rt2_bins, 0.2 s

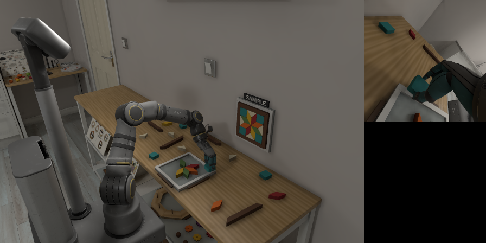R 476 7 63, 0 -4 -100, -16 -99 4, 24, tips 13 11 105, 13 58 106, 5 37 56. Base. Camera -151 -742 764, 49 75 -44, 82 -57 -5

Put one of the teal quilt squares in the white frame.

0 122 143 126 129 129 144 224 128 128 128 128 128 128 128 128 128 128 128 128
